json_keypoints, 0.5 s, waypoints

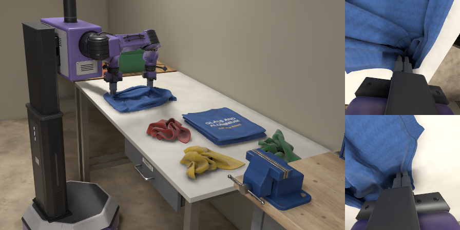R 544 24 816, 0 0 -100, 31 95 0, 5. L 311 57 826, 0 0 -100, -99 17 0, 6. Base. Camera -749 -1788 1546, 59 72 -37, 79 -62 5
{"right": {"points": [543.3, 23.8, 935.7, 539.7, 11.7, 815.7, 547.4, 35.6, 815.7]}, "left": {"points": [311.9, 57.6, 945.6, 298.7, 59.3, 825.6, 324.1, 54.9, 825.5]}, "base": [0.0, 0.0, 0.000]}

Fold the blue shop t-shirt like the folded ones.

{"right": {"points": [542.6, 18.5, 932.5, 538.1, 5.6, 812.5, 546.2, 30.8, 812.4]}, "left": {"points": [312.5, 57.3, 944.8, 298.4, 59.5, 824.8, 325.4, 54.8, 824.7]}, "base": [-0.1, 0.0, 0.000]}
